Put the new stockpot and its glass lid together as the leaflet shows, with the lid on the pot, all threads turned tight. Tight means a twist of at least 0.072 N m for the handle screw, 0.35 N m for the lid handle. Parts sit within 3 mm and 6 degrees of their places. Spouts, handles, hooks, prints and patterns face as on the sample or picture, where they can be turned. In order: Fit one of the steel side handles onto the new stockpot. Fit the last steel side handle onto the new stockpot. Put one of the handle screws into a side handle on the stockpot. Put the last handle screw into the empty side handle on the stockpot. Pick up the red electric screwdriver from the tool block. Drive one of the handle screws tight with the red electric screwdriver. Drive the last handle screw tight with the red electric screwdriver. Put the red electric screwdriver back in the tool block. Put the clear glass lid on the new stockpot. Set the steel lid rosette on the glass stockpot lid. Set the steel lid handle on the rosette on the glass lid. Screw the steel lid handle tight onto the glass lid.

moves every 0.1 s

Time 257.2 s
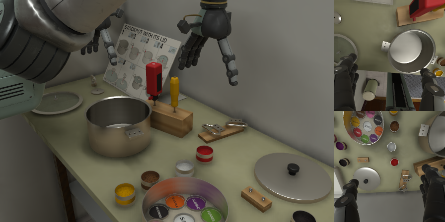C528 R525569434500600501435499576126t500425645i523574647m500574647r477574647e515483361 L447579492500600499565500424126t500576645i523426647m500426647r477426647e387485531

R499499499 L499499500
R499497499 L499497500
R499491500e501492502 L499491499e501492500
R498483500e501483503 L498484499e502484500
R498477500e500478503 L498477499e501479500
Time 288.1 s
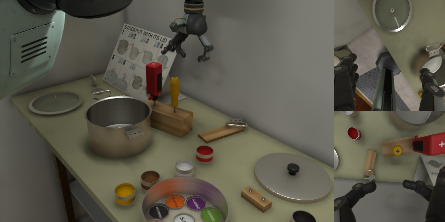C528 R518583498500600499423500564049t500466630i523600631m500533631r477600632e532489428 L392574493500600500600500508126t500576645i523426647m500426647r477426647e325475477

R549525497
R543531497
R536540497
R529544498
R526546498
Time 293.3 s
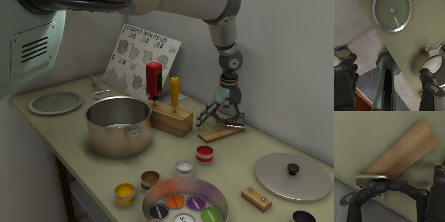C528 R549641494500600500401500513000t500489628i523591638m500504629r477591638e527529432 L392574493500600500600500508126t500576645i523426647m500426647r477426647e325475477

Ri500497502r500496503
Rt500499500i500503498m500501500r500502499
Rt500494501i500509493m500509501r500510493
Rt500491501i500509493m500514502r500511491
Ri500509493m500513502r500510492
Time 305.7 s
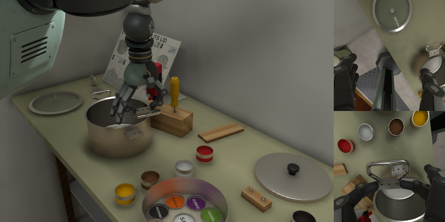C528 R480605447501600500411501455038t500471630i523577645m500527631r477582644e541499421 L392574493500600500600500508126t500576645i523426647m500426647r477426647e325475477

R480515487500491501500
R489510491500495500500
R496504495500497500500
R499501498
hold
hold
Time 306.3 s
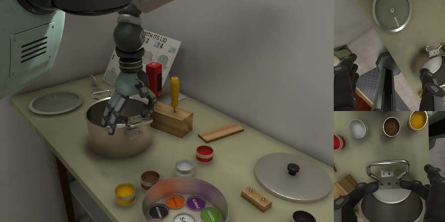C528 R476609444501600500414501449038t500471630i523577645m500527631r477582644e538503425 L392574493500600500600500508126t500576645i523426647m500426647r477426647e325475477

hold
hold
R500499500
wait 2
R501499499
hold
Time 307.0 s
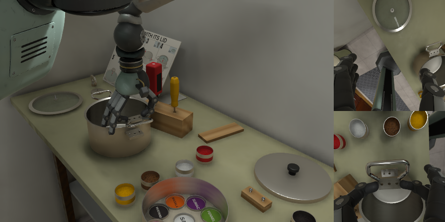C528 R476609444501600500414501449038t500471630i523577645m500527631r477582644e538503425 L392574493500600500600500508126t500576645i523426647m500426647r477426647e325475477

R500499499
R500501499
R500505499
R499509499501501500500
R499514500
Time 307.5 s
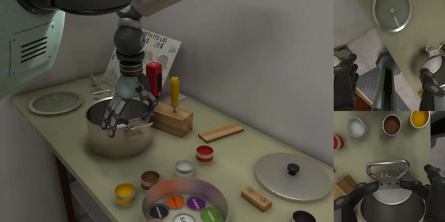C528 R476612444501600501414501449038t500471630i523577645m500527631r477582644e538504426 L392574493500600500600500508126t500576645i523426647m500426647r477426647e325475477

R500516499501500500500
R500516499
R500510499
R500504499
hold
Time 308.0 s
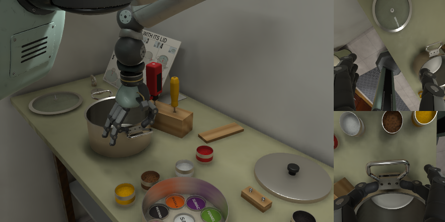C528 R476618445501600501414501449038t500471630i523577645m500527631r477582644e537509426 L392574493500600500600500508126t500576645i523426647m500426647r477426647e325475477

hold
R499500499
R499501500499500499500
R499502500
R499503499
R500504498
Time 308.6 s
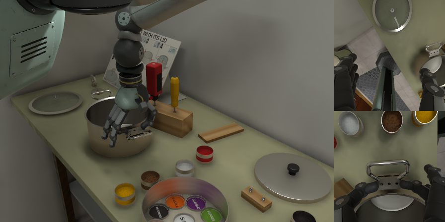C528 R476619445501600500414501449038t500471630i523577645m500527631r477582644e536510428 L392574493500600500600500508126t500576645i523426647m500426647r477426647e325475477

R500504499
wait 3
Rt500508496m500488495r500499500
R500500499t500503499m500496499
R500499499t500499500m500500501r500501500
R500498499m500501500r500501500
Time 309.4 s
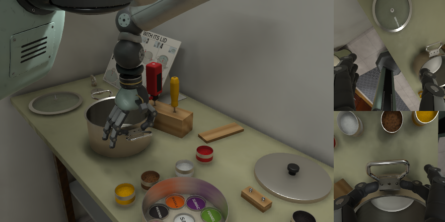C528 R475620445501600500414501449039t500471630i523577645m500527631r477581644e536511428 L392574493500600500600500508126t500576645i523426647m500426647r477426647e325475477

R500495499t500498500
R500491499t500497500i500505498m500503500r500503498
R500486499t500495501i500515492m500505500r500510493
R500482499t500496500i500517491r500515490
R500484498i500516490r500515489
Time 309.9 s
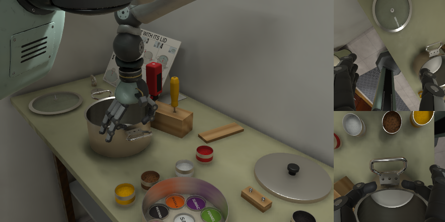C528 R476615445501600500414501449045t500467630i523586641m500530631r477587640e536507427 L392574493500600500600500508126t500576645i523426647m500426647r477426647e325475477

R500489499t500499500i500512491r500511492
Ri500506495r500507494
hold
Ri500504496
Rr500502499
R500498499t500501499i500504496m500499499
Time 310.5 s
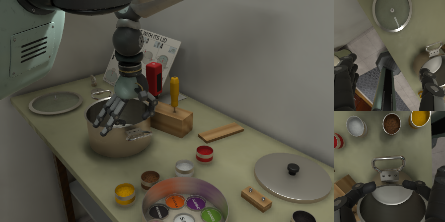C528 R476612445502600500414501449049t500466630i523598633m500532631r477603629e537506427 L392574493500600500600500508126t500576645i523426647m500426647r477426647e325475477

R502493498500499500500t500505499m500495499
R506488496500497500500t500508499m500492499
R516487491500493500500t500511500m500489500
R527488486500489501500t500507500m500490500
R539493480500487501500m500495500e529492459
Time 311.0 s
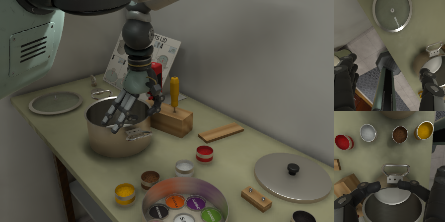C528 R484606441501600500421501439028t500475629i523598633m500521631r477603629e543502419 L392574493500600500600500508126t500576645i523426647m500426647r477426647e325475477

R547499476500486500500t500502500m500496500e532495450
R548503475500486500500e529501446
R548505475500486500500t500503499e525504443
R547508476500486500500t500504499e522510439
R547510476499485500500t500501499m500498499e516517440
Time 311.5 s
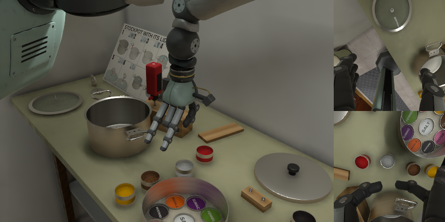C528 R508608430500600501438501422023t500478629i523598633m500518630r477603629e558503388 L392573493500600500600500508126t500576645i523426647m500426647r477426647e325475477

R547513475499485499500t500503498i500503498m500493497r500498502
R546514476500485499500t500502500i500505496m500500501r500499500
R546515476500485500500t500502499i500504497m500497499
R546516476499485500500t500501501i500503497m500503502r500501499
R545517476500485500500r500504496
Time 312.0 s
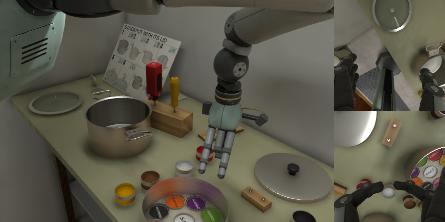C528 R536618417500600500464500407018t500480628i523602630m500516630r477599632e561510358 L392573493500600500600500508126t500576645i523426647m500426647r477426647e325475477

R543517477500486499500m500503501r500504496
R538519480500487499500r500504496
R531520484500487500500r500502498
R519517490500491500500
R509513495500494499500
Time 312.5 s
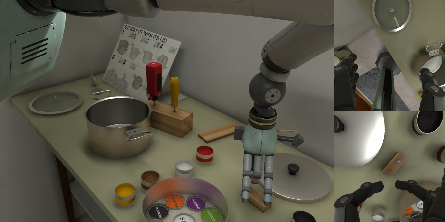C528 R552627409499600500483500401020t500480629i523603629m500518631r477599632e559512348 L392573493499600500600501508126t500576645i523426647m500426647r477426647e325475477

R502507498
hold
hold
hold
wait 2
R498499500
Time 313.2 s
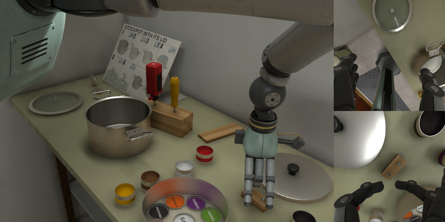C528 R553629408500600500486500401020t500480629i523603629m500518631r477599632e559513349 L392573493499600500600501508126t500576645i523426647m500426647r477426647e325475477

hold
hold
hold
R498503499
R497507499
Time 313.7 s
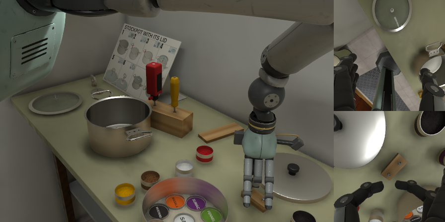C528 R552631409500600500486500401020t500480629i523603629m500518631r477599632e559513349 L392573493499600500600501508126t500576645i523426647m500426647r477426647e325475477

R498513499
R498516499e501506512
R498517500e500508510
R499514500500500500500r500503498e501506510
R498508498
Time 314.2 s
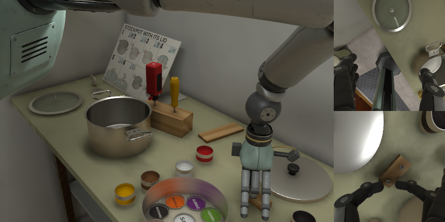C528 R552639409500600500486500401020t500480629i523603629m500518631r477600632e560515354 L392573493499600500600501508126t500576645i523426647m500426647r477426647e325475477

R499502500r500504496
Rr500502498
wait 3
Rt500504500m500496500
R499500499t500505500m500495500
Rm500495500
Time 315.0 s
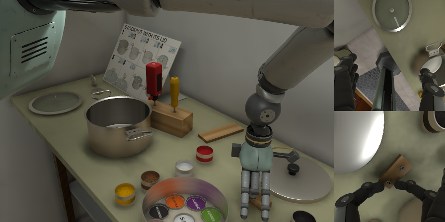C528 R552639409500600500486500401017t500482629i523603629m500517631r477602629e560515354 L392573493499600500600501508126t500576645i523426647m500426647r477426647e325475477

Rt500504500m500495500
Rt500503500m500495500
Rt500503500m500495500
Rt500504500m500495500
Rt500504500m500495500
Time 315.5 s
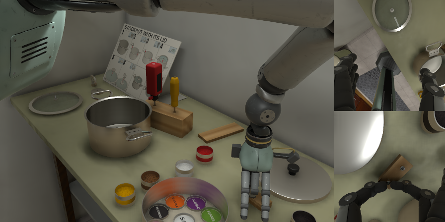C528 R552639409500600500486500401004t500487629i523603629m500509631r477602629e560515354 L392573493499600500600501508126t500576645i523426647m500426647r477426647e325475477

Rt500504500m500495500
Rt500500499m500497498
Rt500502497i500497503m500494496r500497502
Rt500504496i500494505m500492494r500494505
Rt500505496r500494505
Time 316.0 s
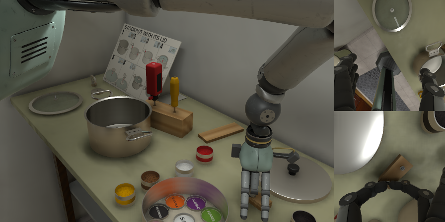C528 R552639409500600500486500401002t500487629i523601631m500507631r477600631e560515354 L392573493499600500600501508126t500576645i523426647m500426647r477426647e325475477

Rt500506496i500494505m500492495r500494505
R499498500i500494505r500494505
R499495500i500493505r500493505
R499492499i500493505r500493504
R499489499r500493504
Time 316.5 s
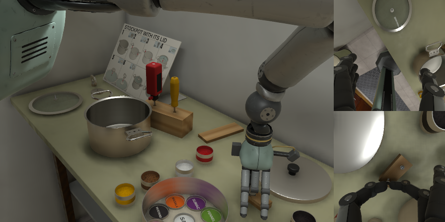C528 R552638409500600500486500401002t500487629i523591639m500507631r477590639e560515353 L392573493499600500600501508126t500576645i523426647m500426647r477426647e325475477

R497479502i500494503r500493504
R492464506500502500500r500493504
R484458513500504500500i500496502r500493504
R473464522500505500500i500494503r500494503
R465471530500506500500
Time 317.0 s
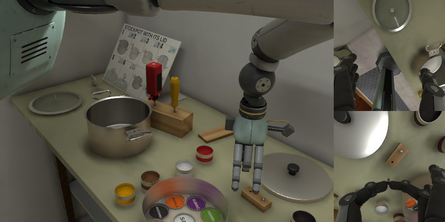C528 R545621414500600500481500402002t500487629i523584642m500507631r477581644e560512351 L392573492499600500600501508126t500576645i523426647m500426647r477426647e325475477

R462476532500506500500
R461478532500506500500i500496502r500498501
R461478532500506500500e501494548
R461477532500506500500e499490550
R461477531500507500500
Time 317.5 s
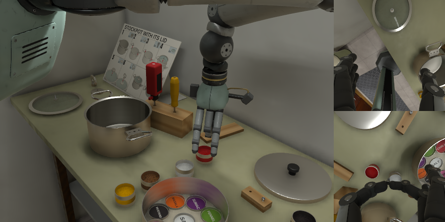C528 R525609431500600500470500405002t500487629i523578645m500507631r477578645e561510374 L392574493499600500600501508126t500576645i523426647m500426647r477426647e325475477

R461478531500507501500e492488551 Le501501501
R461478532500506501500e488481552
R462478532500506500500e484476552
R462477532500506500500e479475551
R462477531500506500500e475473548
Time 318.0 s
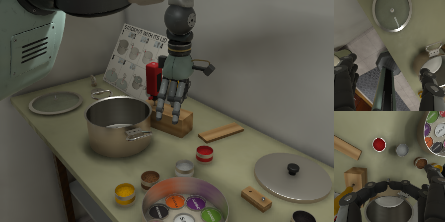C528 R507598447500600500460500408002t500487629i523578645m500507631r477577646e553499401 L392574493499600500600501508126t500576645i523426647m500426647r477426647e325475477

R461477532501506501500e472475544
R461477532501506501500e469476541
R462478530500506501500e468477537
R461479531500506500500e466482536
R461483532500506500500e465489534
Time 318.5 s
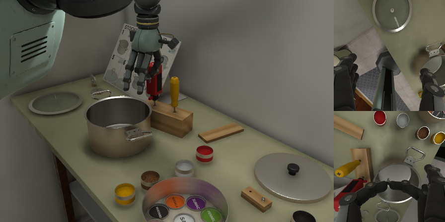C528 R484585466500600500449500414002t500487629i523578645m500507631r477577646e537486423 L392574493500600500600501508126t500576645i523426647m500426647r477426647e325475477

R461488532501506500500
R461493533501507500500
R460498532500506501500e456498531
R459502533501506501500e453495528
R462510531501507500500e454504526
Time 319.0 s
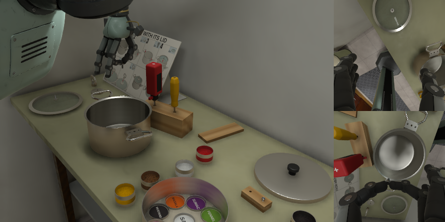C528 R461583484500600499439500421002t500487629i523578645m500507631r477577646e514484439 L392574493500600500600500508126t500576645i523426647m500426647r477426647e325475477

R467523526501507500500
R474535521501506500500
R482543516501506500500
R486545512501506500500
R487543510501505500500
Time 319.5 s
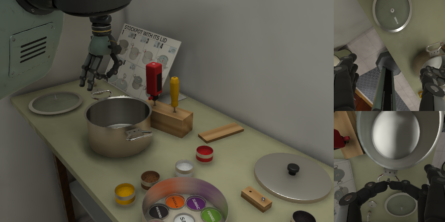C528 R448599495500600499430500429002t500487629i523578645m500507631r477577646e496498450 L392574493500600500600500508126t500576645i523426647m500426647r477426647e325475477

R490532507501504500500
R493522504501503500500
R497512502
R499504500
hold
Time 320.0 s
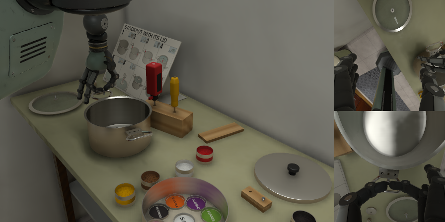C528 R443613499500600500426500432002t500487629i523578645m500507631r477577646e490506452 L392574493500600500600500508126t500576645i523426647m500426647r477426647e325475477

hold
hold
hold
R502499498
hold
hold
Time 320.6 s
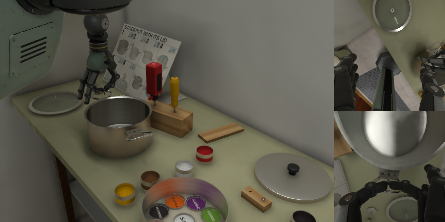C528 R444613499500600500426500432002t500487629i523578645m500507631r477577646e491506452 L392574493500600500600500508126t500576645i523426647m500426647r477426647e325475477

R501499498
hold
hold
R500499497
R501499497501500499500
R501501496503500499500
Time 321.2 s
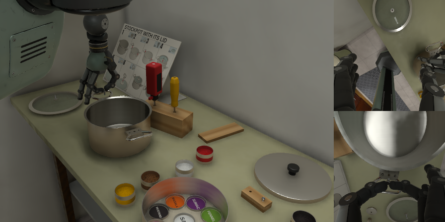C528 R444613498501600501426501432002t500487629i523578645m500507631r477577646e491506452 L392574493500600500600500508126t500576645i523426647m500426647r477426647e325475477

R501503496504500499500
R501505496
R501506498501500499500
R501504498
hold
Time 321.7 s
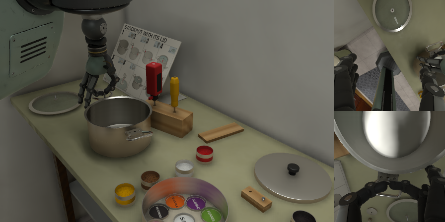C528 R444615498502600504426504433002t500487629i523579645m500507631r477577646e491507452 L392574493500600500600500508126t500576645i523426647m500426647r477426647e325475477

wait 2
R502500499
R503501499
hold
R501501499
R501502499
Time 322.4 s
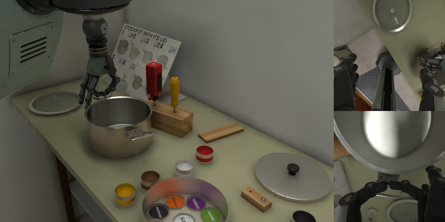C528 R444616498502600504426504433002t500487629i523579645m500507631r477577646e492508451 L392574493500600500600500508126t500576645i523426647m500426647r477426647e325475477

R500502499
R500502499
R501503499
R501503498
R501502498
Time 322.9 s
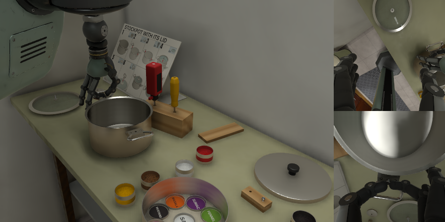C528 R444618498502600504426505433002t500487629i523579645m500507631r477577646e491509452 L392574493500600500600500508126t500576645i523426647m500426647r477426647e325475477

R501502498
R501502498
hold
hold
R500502499
